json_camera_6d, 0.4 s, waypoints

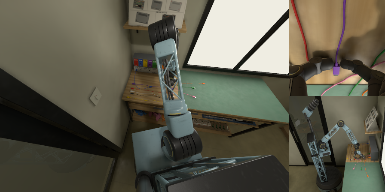R 288 -84 1093, 14 55 82, 16 -83 53, 13, tips 0 -19 157, 30 125 157, 0 17 160, -30 125 157. Base. Camera 1627, 0 -58 -82
{"arm": {"position": [0.288, -0.084, 1.093], "rotation": [-0.977, -0.057, 0.205, 0.161, -0.830, 0.534], "gripper": 0.013, "thumb": [0.000, -0.019, 0.157], "index": [0.030, 0.125, 0.157], "middle": [0.000, 0.017, 0.160], "ring": [-0.030, 0.125, 0.157]}, "base": [0.000, 0.000, 0.000]}

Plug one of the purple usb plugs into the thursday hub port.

{"arm": {"position": [0.288, -0.084, 1.094], "rotation": [-0.977, -0.057, 0.206, 0.161, -0.830, 0.533], "gripper": 0.003, "thumb": [0.000, -0.014, 0.157], "index": [0.030, 0.125, 0.157], "middle": [0.000, 0.012, 0.160], "ring": [-0.030, 0.125, 0.157]}, "base": [0.000, 0.000, 0.000]}
